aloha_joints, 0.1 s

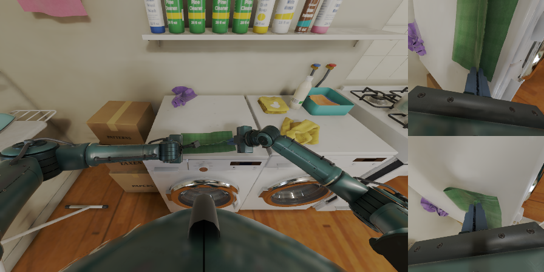R joints 38 39 -50 97 52 -50 123, 555 -127 874, 52 47 -71, -81 1 -58, 2. L joints 66 35 -96 106 20 -70 -2, 526 110 869, 69 -1 -73, -73 1 -69, 2. Torso joints 428. Base. Head 0 45. Camera 110 0 1358, 71 0 -71, 0 -100 0
[1.157, 0.607, -1.679, 1.856, 0.356, -1.224, -0.034, 0.02, 0.655, 0.682, -0.878, 1.685, 0.912, -0.870, 2.154, 0.02, 0.428, 0.000, 0.000, 0.000, 0.000, 0.784]

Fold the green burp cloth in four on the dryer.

[1.161, 0.611, -1.675, 1.859, 0.363, -1.225, -0.037, 0.00, 0.657, 0.685, -0.876, 1.682, 0.921, -0.871, 2.146, 0.00, 0.428, 0.000, 0.000, 0.000, 0.000, 0.784]
